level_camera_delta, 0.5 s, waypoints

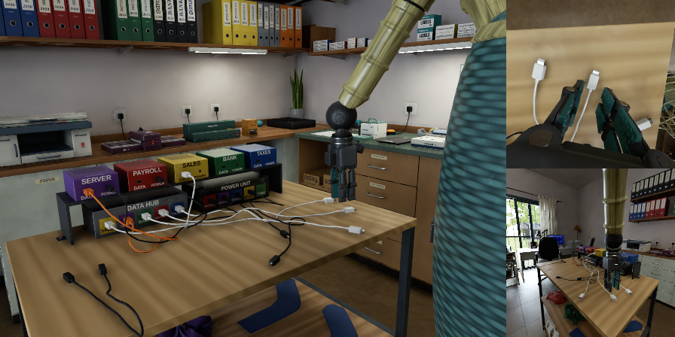R 261 336 1102, 5 100 1, 28 0 -96, 32. Base. Camera 398, -1 23 97, 100 2 0

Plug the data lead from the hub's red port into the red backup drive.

R501544501498500507501 B500500500
